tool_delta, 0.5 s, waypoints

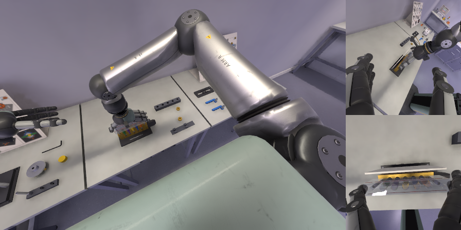R -232 531 314, -12 98 19, 89 2 46, 126, tips 0 -88 137, 23 99 131, 0 96 132, -23 101 130. L -418 345 231, 63 52 58, 78 -39 -49, 126, tips 0 76 145, 23 -74 147, 0 -74 147, -23 -74 147. Base. Camera 653, 0 82 58, 100 0 0

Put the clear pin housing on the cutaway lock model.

R494501522500500500500t500520509i500500500m500477512r500499500 L500500500 B500500500
